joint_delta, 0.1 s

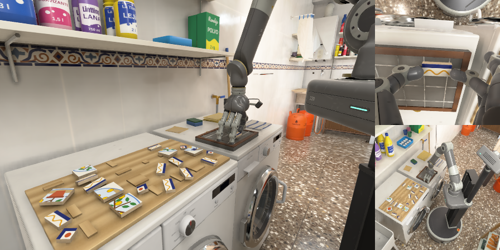R joints 73 39 8 119 -21 26 -111, 245 -420 60, -1 0 -100, 62 78 -1, 46, tips 0 -37 160, 30 95 176, 0 32 160, -30 95 176. Torso joints 875. Base. Camera 425 402 324, 5 -96 -27, -100 -4 -1

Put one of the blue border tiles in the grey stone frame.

R496508494499499489507485t500507498i500500500m500490496r500500500 B500500500
